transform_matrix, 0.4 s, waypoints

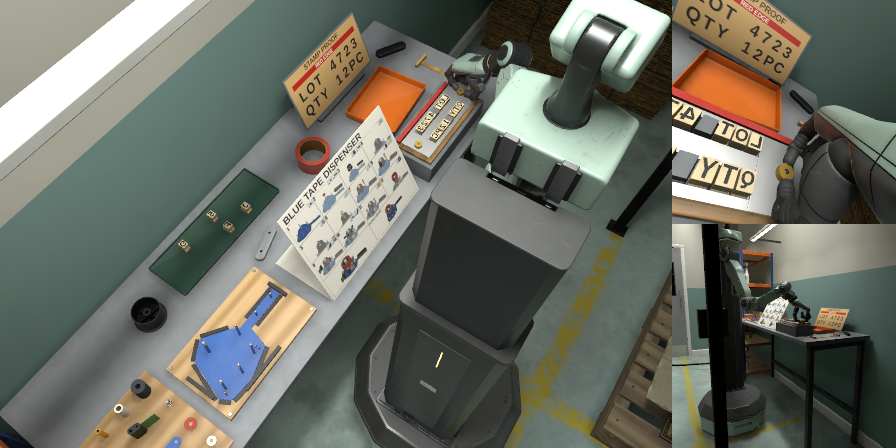R 565 347 936, 0 0 -100, 30 96 0, 7, tips 18 38 128, 24 75 129, 8 53 76, -13 51 68. Base. Camera -636 -61 2296, 40 30 -87, 56 -83 -2
matrix: -0.955 0.296 -0.001 0.565 0.296 0.955 0.002 0.347 0.002 0.001 -1.000 0.936; gripper: 0.007; thumb: 0.018 0.038 0.128; index: 0.024 0.075 0.129; middle: 0.008 0.053 0.076; ring: -0.013 0.051 0.068
base: 0.000 0.000 0.000

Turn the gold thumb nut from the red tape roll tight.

matrix: -0.954 0.299 -0.001 0.565 0.299 0.954 0.001 0.347 0.001 0.001 -1.000 0.935; gripper: 0.013; thumb: 0.018 0.034 0.128; index: 0.023 0.079 0.130; middle: 0.008 0.054 0.076
